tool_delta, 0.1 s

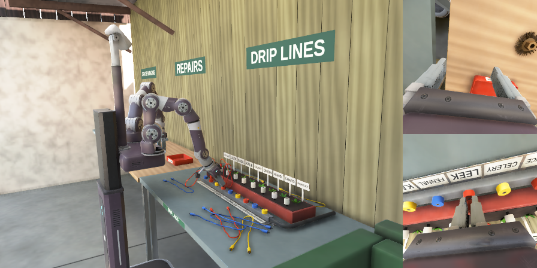R 95 570 1637, 48 85 23, -43 -1 90, 11. L -320 481 2230, 0 100 0, -46 0 89, 94. Base. Camera 636, -1 17 99, 100 4 0

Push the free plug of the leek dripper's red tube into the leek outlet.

R508501507499502500489 L500500500500500500500 B500500500
